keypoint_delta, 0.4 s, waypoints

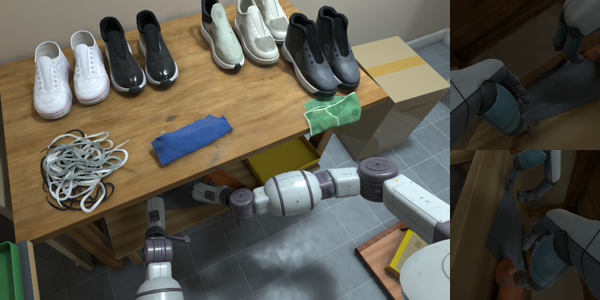R -76 1084 569, -16 64 75, -98 -21 -2, 46, tips 21 25 153, 30 91 155, 6 91 155. L -242 1105 482, -16 84 52, 25 54 -80, 23, tips 22 -38 152, 30 -81 154, 6 -81 155. Base. Camera 1495, 1 83 56, 100 -1 0

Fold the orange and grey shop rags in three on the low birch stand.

R499506500507500500498500500t500500500i500500500m500500500 L500494500504509485496492511t497516502i500500500m500500500 B500500500
